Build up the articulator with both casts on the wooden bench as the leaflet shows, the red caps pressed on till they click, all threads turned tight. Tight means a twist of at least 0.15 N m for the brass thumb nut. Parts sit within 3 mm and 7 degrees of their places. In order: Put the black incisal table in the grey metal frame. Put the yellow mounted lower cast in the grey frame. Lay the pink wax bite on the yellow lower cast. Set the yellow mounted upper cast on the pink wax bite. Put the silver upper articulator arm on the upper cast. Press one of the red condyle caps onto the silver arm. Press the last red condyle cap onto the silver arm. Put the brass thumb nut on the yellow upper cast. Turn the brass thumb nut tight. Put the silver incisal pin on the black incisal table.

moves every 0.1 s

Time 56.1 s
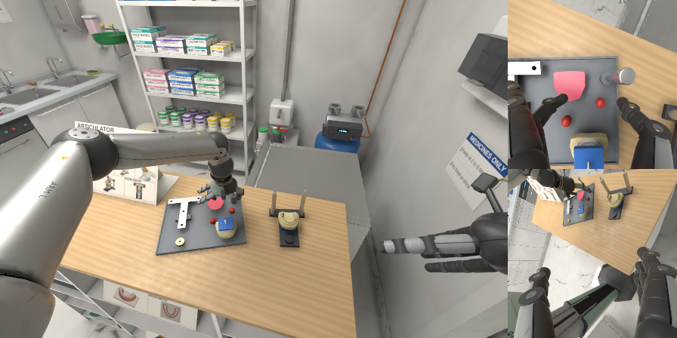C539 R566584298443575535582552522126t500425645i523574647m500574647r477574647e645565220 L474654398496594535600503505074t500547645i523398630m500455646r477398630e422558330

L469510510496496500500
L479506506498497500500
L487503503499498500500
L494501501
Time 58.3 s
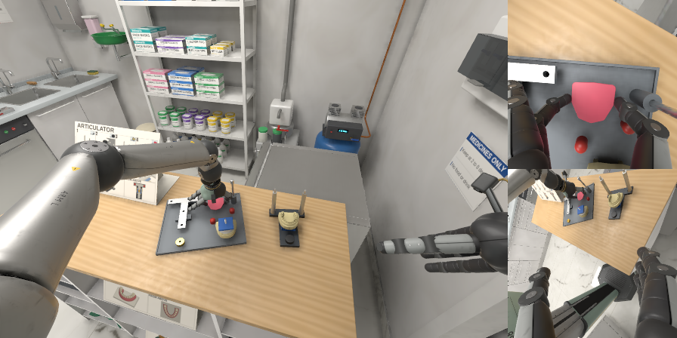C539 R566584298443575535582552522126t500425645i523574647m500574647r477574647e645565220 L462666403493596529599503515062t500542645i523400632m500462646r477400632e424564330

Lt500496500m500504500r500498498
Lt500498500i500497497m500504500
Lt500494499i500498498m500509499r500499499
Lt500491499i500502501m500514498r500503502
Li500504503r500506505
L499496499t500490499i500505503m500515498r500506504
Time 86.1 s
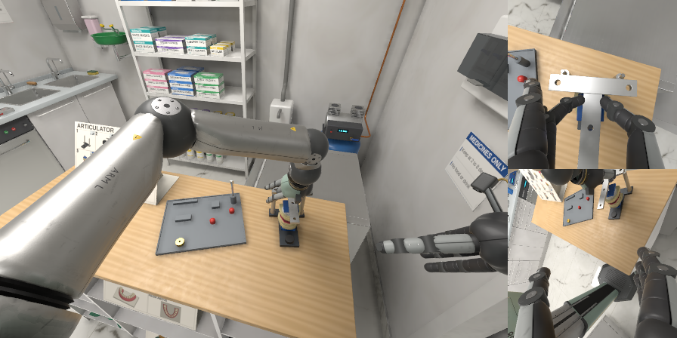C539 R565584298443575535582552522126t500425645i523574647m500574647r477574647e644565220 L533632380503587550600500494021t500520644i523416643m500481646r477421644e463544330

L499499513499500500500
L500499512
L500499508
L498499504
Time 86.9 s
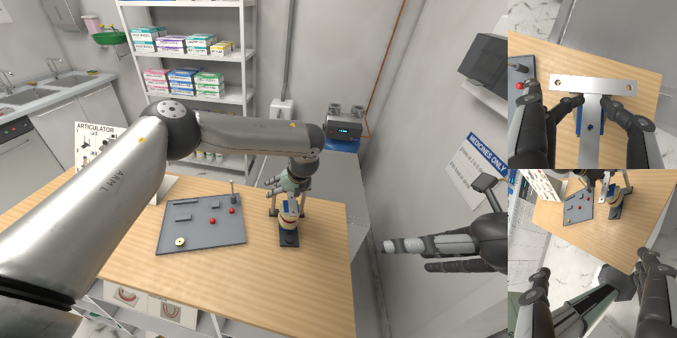C539 R565584298443575535582552522126t500425645i523574647m500574647r477574647e644565220 L533633386503588548600500494021t500520644i523416643m500481646r477421644e465545329

hold
hold
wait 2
L498499498
hold
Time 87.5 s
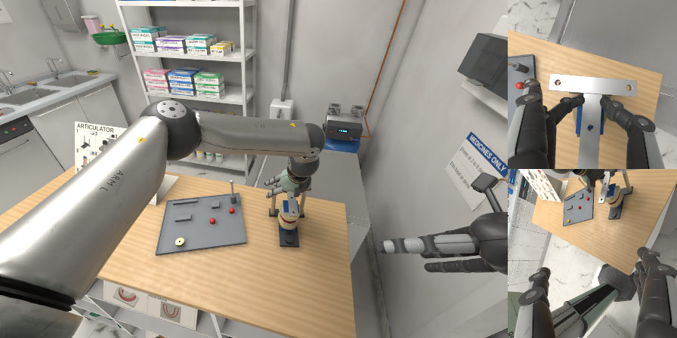C539 R565584298443575535582552522126t500425645i523574647m500574647r477574647e644565220 L533633386503588548600500494021t500520644i523416643m500481646r477421644e465545329

hold
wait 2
L499500499500499500500
L499502499
L498504498
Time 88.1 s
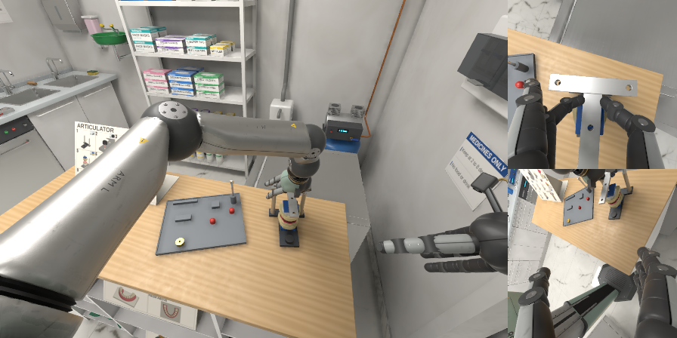C539 R565584298443575535582552522126t500425645i523574647m500574647r477574647e644565220 L533633386502588548600500495021t500520644i523416643m500481646r477421644e465545329

L498504499
L498504499
L499504499
L499504499
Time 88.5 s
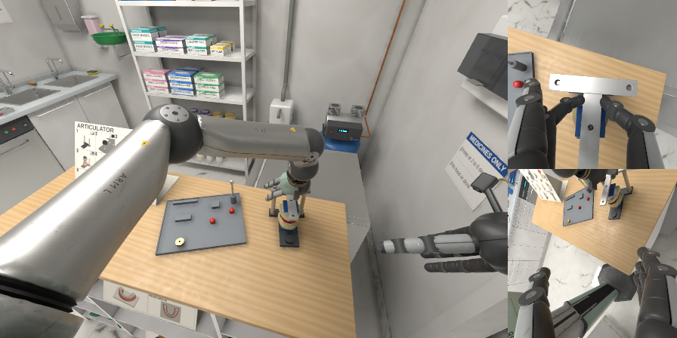C539 R565584298443575535582552522126t500425645i523574647m500574647r477574647e644565220 L533636386502588548600500495021t500520644i523416643m500481646r477421644e465547329

L499503499
L499503498
L499504498
L499504499
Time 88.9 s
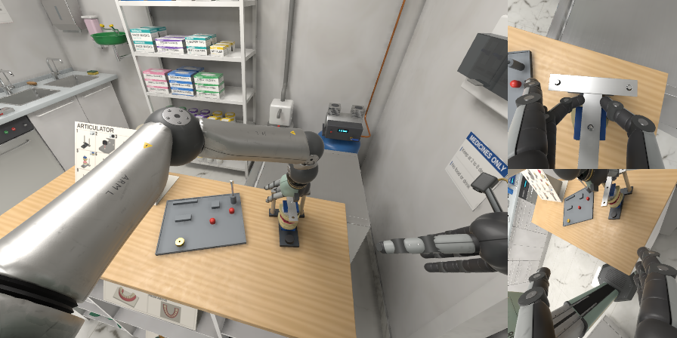C539 R565584298443575535582552522126t500425645i523574647m500574647r477574647e644565220 L533638386502588548600500495021t500520644i523416643m500481646r477421644e466548329

L498504499
L498504498
L498503498
L498498499
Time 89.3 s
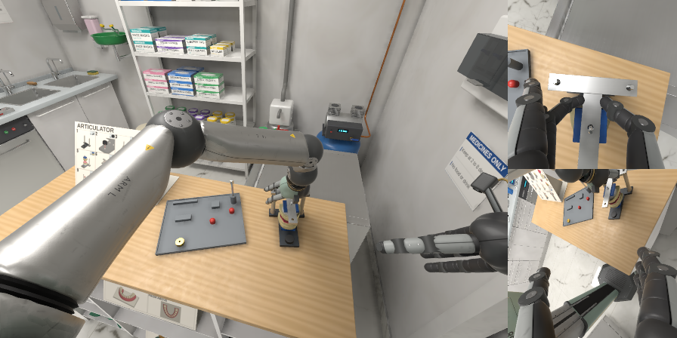C539 R565584298443575535582552522126t500425645i523574647m500574647r477574647e644565220 L533640386502587548600500495021t500520644i523416643m500481645r477421644e466549330

L499498499
L499499499
hold
hold
hold
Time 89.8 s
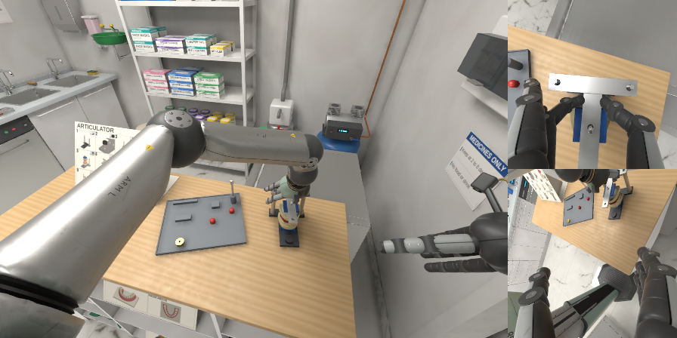C539 R565584298443575535582552522126t500425645i523574647m500574647r477574647e644565220 L533640386502588548600500495021t500520644i523416643m500481646r477421644e466549329

L498498499t500481492m500529486
Lt500493498i500498499m500512496
L499498499t500501500i500499500m500500501
L499498499m500499500
hold
Lt500500499i500501500m500500499
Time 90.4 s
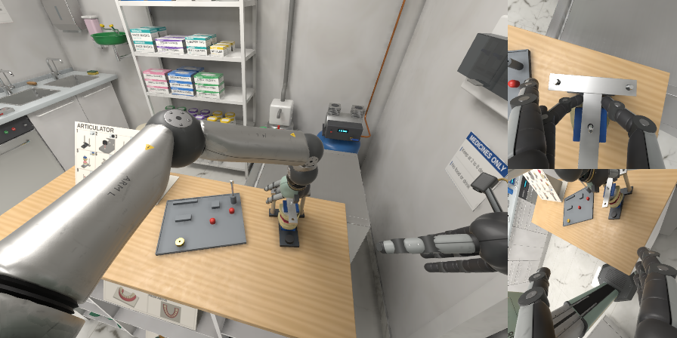C539 R565584298443575535582552522126t500425645i523574647m500574647r477574647e644565220 L533639386502588548600500495026t500523644i523416643m500479646r477421644e466549330

Lt500503500i500497498m500498500r500496498
Lt500506500i500493495m500494500r500490495
Lt500507500i500488492m500494500r500487492
Lt500504500i500488491m500496500r500487492
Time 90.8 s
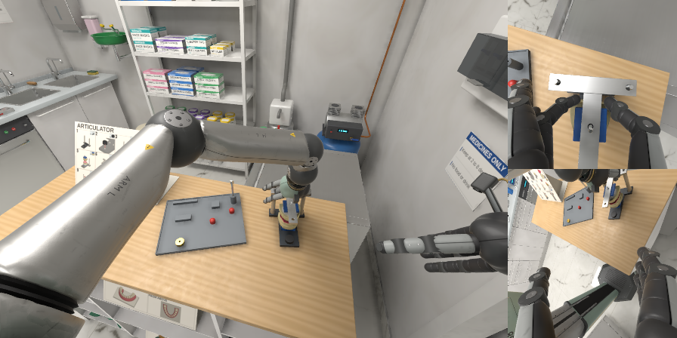C539 R565584298443575535582552522126t500425645i523574647m500574647r477574647e644565220 L533639386502588548600500495036t500528644i523407637m500474646r477411639e466549330

Lt500499501i500488490m500501501r500484489
L499494499t500494499i500493495m500509498r500490493
L497489499t500500501i500495496m500501500r500494495
L491482498t500499500m500502500
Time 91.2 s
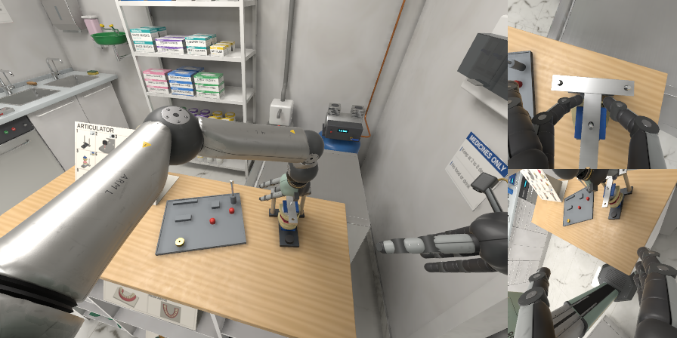C539 R565585298443575535582552522126t500425645i523574647m500574647r477574647e644565220 L533637386502588548600500495030t500526644i523398630m500478646r477400631e465547329

L482478498m500498501r500497497
L466484498500499500500
L453496496499498501500
L448505496r500496496
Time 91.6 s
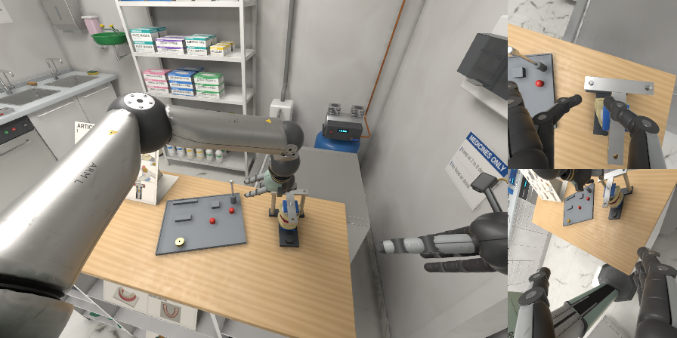C539 R565584298443574535582552522126t500425645i523574647m500574647r477574647e644565221 L520631385501588548600500497032t500526645i523397629m500476646r477400632e452543331

L447511496499498501500
L447514496
L449515496499498500500
L449514496498498500500
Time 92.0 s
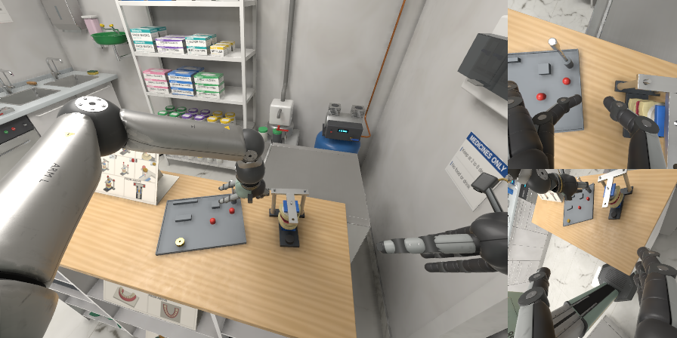C539 R566584298443575535582552522126t500425645i523574647m500574647r477574647e644565220 L498637384500588547600501499032t500526645i523397629m500476646r477400631e433544331

L448514496498498501500
L448515496
L448517496499499501500e461507489
L451520496499498500500e466508489
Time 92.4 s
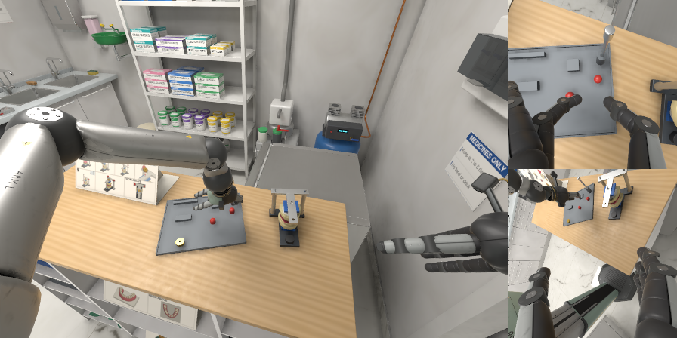C539 R566584298443575535582552522126t500425645i523574647m500574647r477574647e645565220 L476644382497589545600502501032t500526645i523397629m500476646r477400631e415547327

L456523497499498500500e472510490
L468526497
L480527498
L490522498
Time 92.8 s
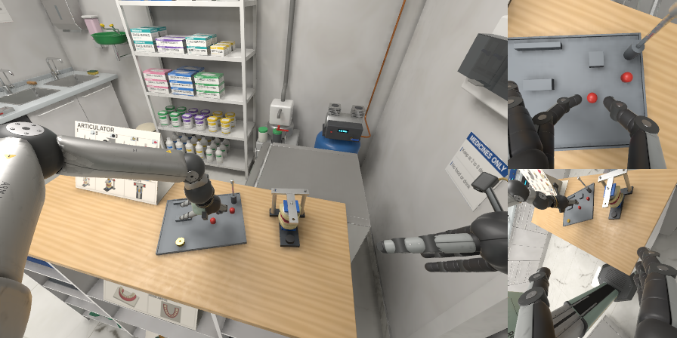C539 R566584298443575535582552522126t500425645i523574647m500574647r477574647e645565220 L461657382496590544600503503032t500526645i523397629m500476646r477400631e405552324

L497513499
L500505499
hold
hold
hold
